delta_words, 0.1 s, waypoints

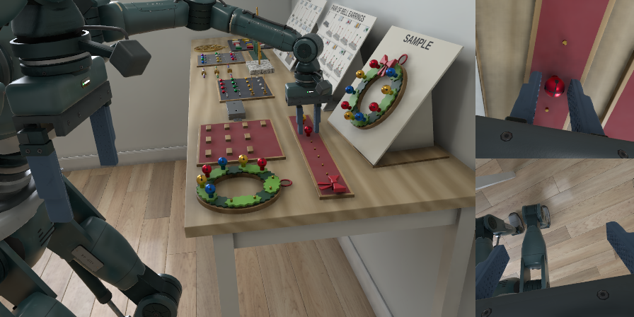R -178 208 404, 0 100 0, -11 0 -99, 110. L 157 423 1034, 0 100 0, -100 0 -4, 31. Base. Camera 1253, -3 43 90, 100 7 0

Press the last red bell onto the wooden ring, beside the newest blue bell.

R right 0 L up 1 ccw 1 B499500500
